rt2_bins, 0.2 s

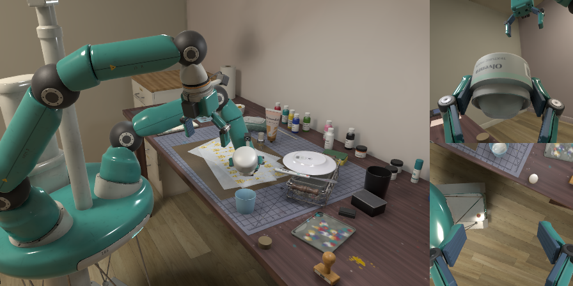R 458 121 1111, 0 25 -97, 100 0 0, 95. L 448 333 958, 35 -79 50, -88 -47 -12, 74. Camera 910 -496 1443, -52 75 -41, 82 57 -1

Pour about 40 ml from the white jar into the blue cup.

0 128 128 128 128 128 128 4 132 130 128 119 149 127 83
